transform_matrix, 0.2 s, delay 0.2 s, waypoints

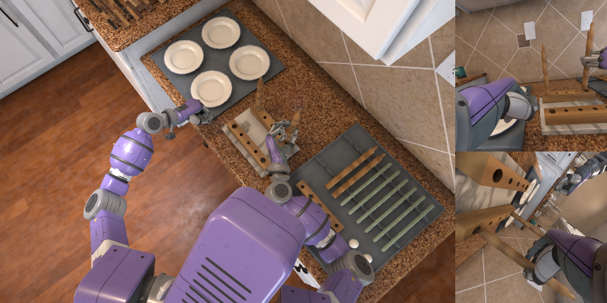R 618 -120 188, 86 -50 1, 50 86 -2, 15, tips 15 32 124, 24 62 126, 5 62 125, -10 43 56. L 629 163 112, 7 -57 -82, -88 36 -32, 0, tips 35 -65 102, 21 -42 64, 5 -40 64, -10 -38 59. Base. Camera 192 -50 1118, 31 12 -94, 22 -98 -5
right matrix: 0.000 0.504 0.864 0.618 -0.024 0.863 -0.504 -0.120 -1.000 -0.021 0.012 0.188; gripper: 0.015; thumb: 0.015 0.032 0.124; index: 0.024 0.062 0.126; middle: 0.005 0.062 0.125; ring: -0.010 0.043 0.056
left matrix: -0.477 -0.876 0.073 0.629 -0.743 0.358 -0.566 0.163 0.469 -0.324 -0.821 0.112; gripper: 0.000; thumb: 0.035 -0.065 0.102; index: 0.021 -0.042 0.064; middle: 0.005 -0.040 0.064; ring: -0.010 -0.038 0.059
base: 0.000 0.000 0.000

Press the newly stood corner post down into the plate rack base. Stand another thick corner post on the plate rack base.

right matrix: -0.048 0.503 0.863 0.616 -0.035 0.863 -0.505 -0.120 -0.998 -0.054 -0.024 0.186; gripper: 0.001; thumb: 0.017 0.042 0.121; index: 0.022 0.056 0.124; middle: 0.005 0.057 0.123; ring: -0.010 0.042 0.056
left matrix: -0.469 -0.880 0.076 0.630 -0.747 0.349 -0.566 0.163 0.471 -0.322 -0.821 0.112; thumb: 0.035 -0.066 0.102; index: 0.020 -0.041 0.064; ring: -0.010 -0.037 0.059
